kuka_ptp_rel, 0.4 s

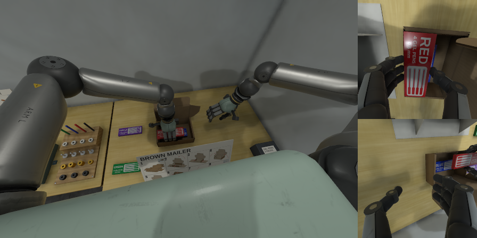R joints 85 74 -100 114 -62 9 44, 438 -298 963, 2 38 -93, 6 92 38, 66, tips 0 -43 145, 23 42 147, 0 42 147, -23 42 147. L joints 92 4 -116 98 -64 -1 0, 430 -26 901, -1 0 -100, 100 -7 -1, 51, tips 0 34 145, 23 -35 146, 0 -35 146, -23 -35 146. Torso joints 824. Base. Head -12 58. Camera 123 -17 1536, 52 -11 -85, -21 -98 0

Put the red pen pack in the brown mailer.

R: PTP_REL {A1 0.02, A2 -0.03, A3 0.01, A4 0.13, A5 -0.02, A6 -0.09, A7 0.14}
R: GRIP(66.2)
L: PTP_REL {A1 -6.39, A2 -6.72, A3 -3.36, A4 -15.15, A5 3.47, A6 0.70, A7 -6.67}
L: GRIP(36.5)
